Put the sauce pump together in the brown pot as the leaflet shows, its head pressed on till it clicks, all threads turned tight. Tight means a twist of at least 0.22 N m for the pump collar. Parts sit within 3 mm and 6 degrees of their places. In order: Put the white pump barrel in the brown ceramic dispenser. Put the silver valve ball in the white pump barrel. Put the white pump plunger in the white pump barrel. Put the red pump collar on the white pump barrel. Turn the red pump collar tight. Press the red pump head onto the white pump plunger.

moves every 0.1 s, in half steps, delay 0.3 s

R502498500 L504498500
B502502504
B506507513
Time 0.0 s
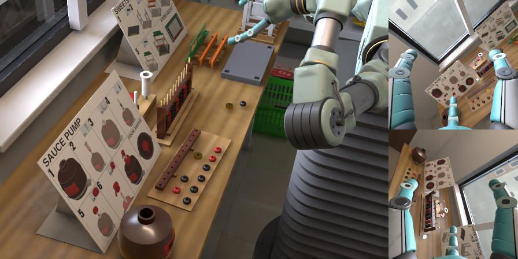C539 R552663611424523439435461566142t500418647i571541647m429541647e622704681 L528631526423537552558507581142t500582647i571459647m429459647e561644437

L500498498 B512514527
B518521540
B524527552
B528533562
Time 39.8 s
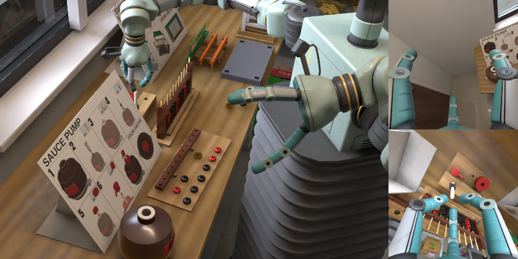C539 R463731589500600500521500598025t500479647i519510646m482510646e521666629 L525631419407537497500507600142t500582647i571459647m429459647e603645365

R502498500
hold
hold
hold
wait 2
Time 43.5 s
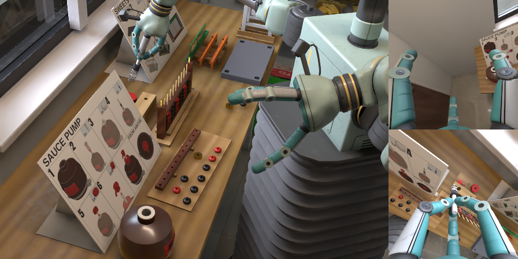C539 R470693569467594503521504598003t500492645i510506645m491505645e520655629 L525631419407537497500507600142t500582647i571459647m429459647e603645365

R521482366485496496500
R517490367485496496500
R515492367486496498500
R513496368486498498500
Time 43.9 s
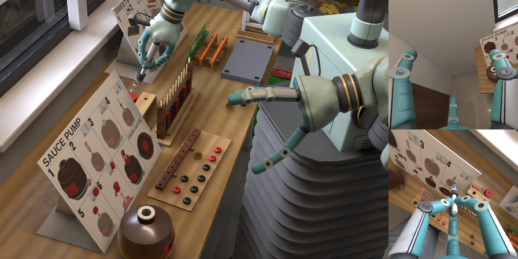C539 R476687545462592496519512597003t500492645i510506645m491505645e507651615 L525631419407537497500507600142t500582647i571459647m429459647e603645365

R512498368485498496500
R508500373488498492500
R507502377492498489500
R505502388497498484500
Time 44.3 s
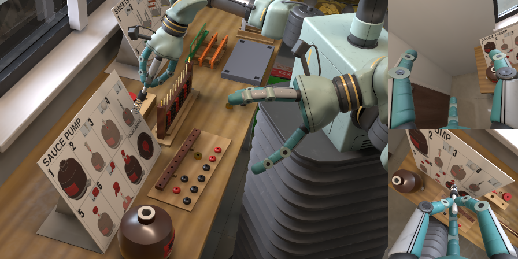C539 R478685522464592488518520596003t500492645i510506645m491505645e496651596 L525631419407537497500507600142t500582647i571459647m429459647e603644365

R506504397501498484500
R504504408503498481500
R506506416505498483500
R503506422505500483500e496502409
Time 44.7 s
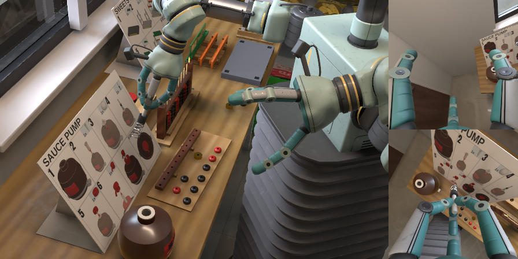C539 R479686500470594483518523595003t500492645i510506645m491505645e490651576 L525631419407537497500507600142t500582647i571459647m429459647e603644365

R503508426507500484500e500502409
R504508428507500484500
R504512432510498486500
R503512437508500486500
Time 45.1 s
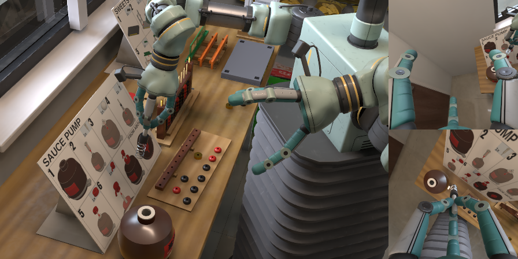C539 R480687484481597486520518596003t500492645i510506645m491505645e488650559 L525631419407537497500507600142t500582647i571459647m429459647e603644365

R504514440508500488500
R502516443508500490500
R503520445508500490500
R503526447507500491500
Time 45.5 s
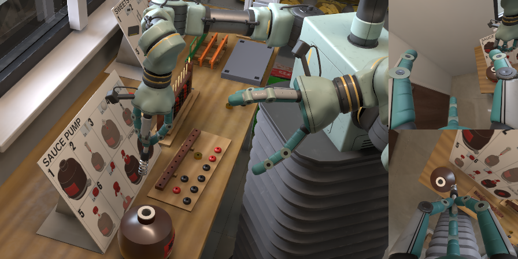C539 R481690471490599491521511597003t500492645i510506645m491505645e489650545 L525631418407537497500507600142t500582647i571459647m429459647e603644365

R504534451507500493500i475487482m525490482
R503542461505500495500
R504544475505500495500
R502538489
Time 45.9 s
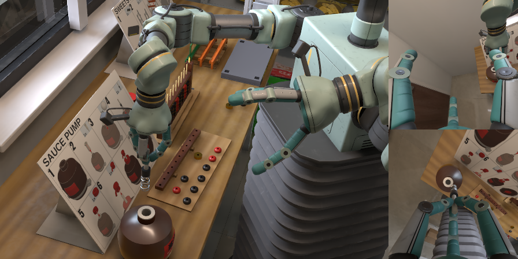C539 R481694461497600497522504598003t500492645i510506645m491505645e492649532 L525631419407537497500507600142t500582647i571459647m429459647e603644365

R502526498
R502512502
hold
R503500504
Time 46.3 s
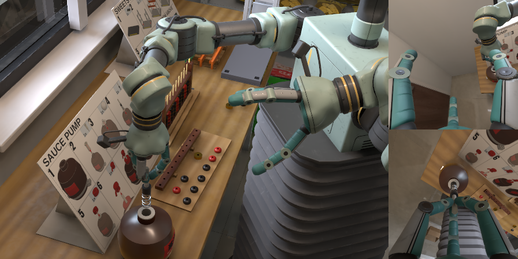C539 R481701455500600500522500598003t500492645i510506645m492505645e494653524 L525631418407537497500507600142t500582647i571459647m429459647e603644365

hold
hold
hold
hold
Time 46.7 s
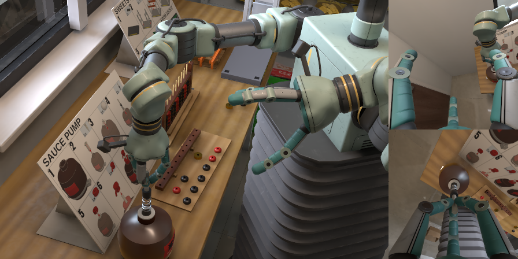C539 R481703455500600500522500598003t500492645i510506645m492505645e495654524 L525631419407537497500507600142t500582647i571459647m429459647e603644365

R501496506
hold
hold
R503498504
R503498504
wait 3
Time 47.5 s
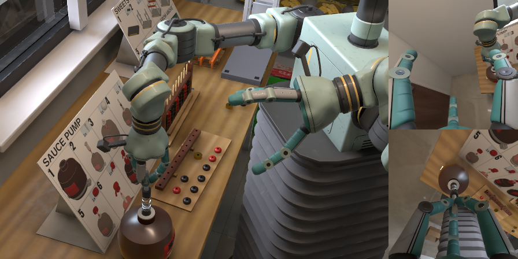C539 R481703456500600500522500598003t500492645i510506645m492505645e494654524 L525631419407537497500507600142t500582647i571459647m429459647e603644365

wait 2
R502502502502500500500
R502508500504500499500t501517490
R502512500
R500512502i474488481
R500514502
R501516504e501522496
R503512504
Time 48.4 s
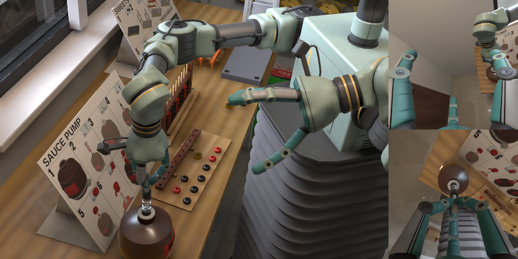C539 R481705455501600502522498598003t500492645i510506645m492505645e495655523 L525631419407537497500507600142t500582647i571459647m429459647e603644365

hold
hold
hold
R503514504
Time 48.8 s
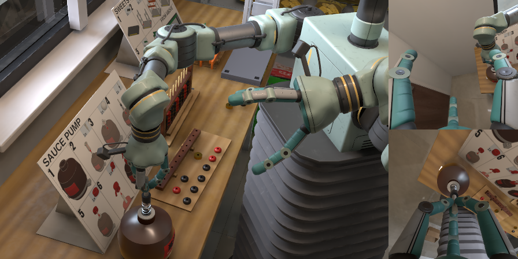C539 R481708455501600502522498598003t500493645i510506645m491506645e495658523 L525631419407537497500507600142t500582647i571459647m429459647e603644365

R503532504
R501548504
R501554504
R501558504
